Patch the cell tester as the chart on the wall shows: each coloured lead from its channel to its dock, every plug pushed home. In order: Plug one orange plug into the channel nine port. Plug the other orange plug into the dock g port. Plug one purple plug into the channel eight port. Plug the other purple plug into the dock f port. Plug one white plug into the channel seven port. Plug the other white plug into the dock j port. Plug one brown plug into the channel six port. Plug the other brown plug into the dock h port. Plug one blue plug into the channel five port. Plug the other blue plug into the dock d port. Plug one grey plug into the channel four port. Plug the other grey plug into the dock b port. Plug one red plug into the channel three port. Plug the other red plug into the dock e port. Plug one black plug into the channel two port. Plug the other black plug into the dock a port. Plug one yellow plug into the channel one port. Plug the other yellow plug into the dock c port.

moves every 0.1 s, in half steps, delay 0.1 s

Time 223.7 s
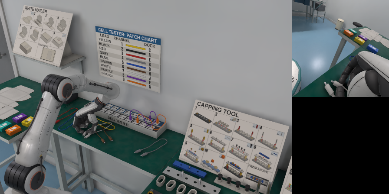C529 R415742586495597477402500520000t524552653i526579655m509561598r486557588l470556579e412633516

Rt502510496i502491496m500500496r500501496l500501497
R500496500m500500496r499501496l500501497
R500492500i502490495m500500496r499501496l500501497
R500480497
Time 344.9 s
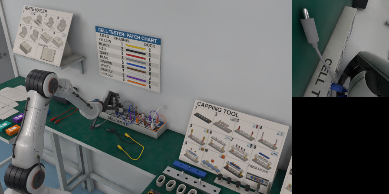C529 R465726629583540538460498591000t522553655i526578658m509564589r486561579l469560572e402623506

R497520494
hold
hold
hold
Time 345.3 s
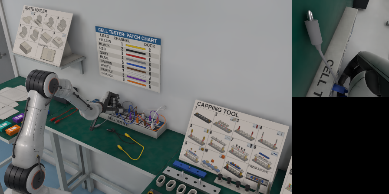C529 R465727629584540538460498591000t521553654i526579658m509564589r486561579l469560572e402624507

R498512496t505515493i503484491m500500502r500500501l501499501
R500508497t504507496i501493494m500498507r500497504l501498505
R500504497t504497499i500504498m500498512r500499507l501497509
R500500497t503494500i499508499m500499512r500498508l501498507
R499494499t502493501i499508500m500500508r500499505l500499503
